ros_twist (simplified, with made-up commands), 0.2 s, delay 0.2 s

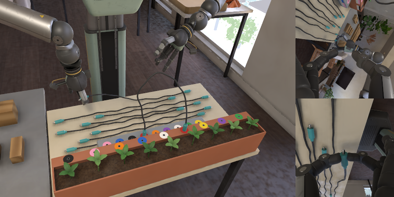R 394 -221 69, -7 11 -99, -98 -20 5, 6, tips 0 -14 128, 23 78 145, 0 10 130, -23 82 144. L 418 91 241, 26 -86 -43, 39 -32 87, 27, tips 0 23 145, 23 -102 130, 0 -21 147, -23 -103 129. Base. Camera 1162 -278 711, -70 32 -64, 36 93 7

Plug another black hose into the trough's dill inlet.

right_twist: {linear: {x: 0.021, y: 0.079, z: 0.089}, angular: {x: 0.34, y: 0.14, z: 0.63}}
right_gripper: {position: 0.000}
right_thumb: {thumb_x: 0.000, thumb_y: 0.000, thumb_z: 0.000}
right_index: {index_x: 0.000, index_y: 0.000, index_z: 0.000}
right_middle: {middle_x: 0.000, middle_y: 0.000, middle_z: 0.000}
right_ring: {ring_x: 0.000, ring_y: 0.000, ring_z: 0.000}
left_twist: {linear: {x: -0.047, y: -0.204, z: -0.003}, angular: {x: 0.00, y: 0.00, z: 0.00}}
left_gripper: {position: 0.027}
left_thumb: {thumb_x: 0.000, thumb_y: 0.000, thumb_z: 0.000}
left_index: {index_x: 0.000, index_y: 0.000, index_z: 0.000}
left_middle: {middle_x: 0.000, middle_y: 0.000, middle_z: 0.000}
left_ring: {ring_x: 0.000, ring_y: 0.000, ring_z: 0.000}
cmd_vel: {linear: {x: 0.000, y: 0.000}, angular: {z: 0.00}}
